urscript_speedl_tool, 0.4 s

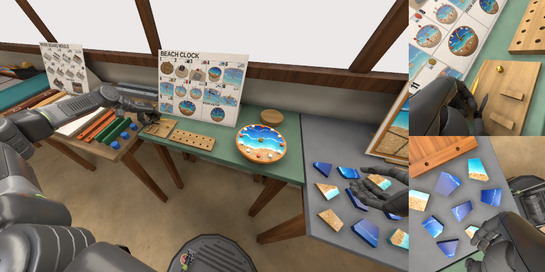R 384 354 147, -6 61 79, 4 79 -61, 20, tips 15 30 125, 21 65 125, 4 65 125, -13 65 121, -27 67 109. L -291 467 509, 4 100 2, -86 5 -51, 7, tips 17 -31 106, 18 -63 107, 7 -43 74, -10 -40 66, -21 -39 60. Base. Camera 1253, -5 75 66, 100 6 0

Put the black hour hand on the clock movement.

speedl(in_tool([0.000, 0.000, 0.000, 0.00, 0.00, 0.00]), a=5) # right
rq_move(200) # right
set_thumb([0.000, 0.000, 0.000]) # right
set_index([0.000, 0.000, 0.000]) # right
set_middle([0.000, 0.000, 0.000]) # right
set_ring([0.000, 0.000, 0.000]) # right
set_little([0.000, 0.000, 0.000]) # right
speedl(in_tool([0.000, 0.000, 0.000, 0.00, 0.00, 0.00]), a=5) # left
rq_move(255) # left
set_thumb([0.000, -0.012, 0.000]) # left
set_index([0.003, 0.016, 0.001]) # left
set_middle([0.000, 0.000, 0.000]) # left
set_ring([0.000, 0.000, 0.000]) # left
set_little([0.000, 0.000, 0.000]) # left
set_base([0.000, 0.000, 0.000])
